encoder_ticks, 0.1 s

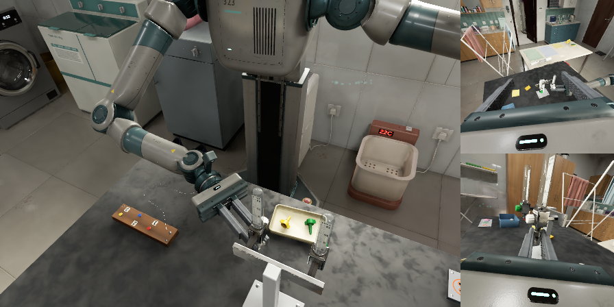R joints 49 20 -84 104 -28 -22 -100, 592 195 944, 51 86 -7, 86 -51 0, 17. L joints 14 76 59 126 -70 93 24, 392 452 1380, 80 -41 -43, -40 -91 13, 128. Torso joints 736. Camera 895 313 1505, -64 -35 -68, -41 91 -7
2605,2279,1093,3230,1725,1796,908,17,2209,2911,2722,3485,1256,3105,2316,128,736

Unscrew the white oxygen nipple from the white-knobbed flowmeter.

2478,2185,1164,3275,1674,1503,796,0,2210,2912,2723,3487,1258,3106,2318,128,736
